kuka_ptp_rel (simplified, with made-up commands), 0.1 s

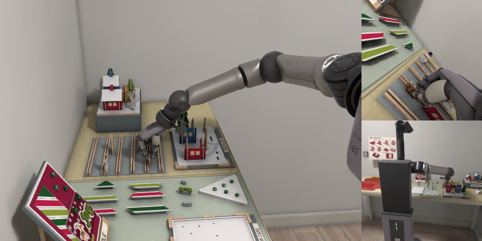R joints 54 77 106 80 -99 -32 7, 519 -432 33, 0 0 -100, 100 -2 0, 0, tips 13 32 105, 20 44 106, 6 44 106, -9 34 50. Torso joints 795. Base. Camera 530 537 614, -10 -90 -43, -99 11 1

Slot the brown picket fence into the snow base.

PTP_REL {A1 0.44, A2 1.98, A3 0.11, A4 1.75, A5 0.87, A6 -0.60, A7 -0.38}
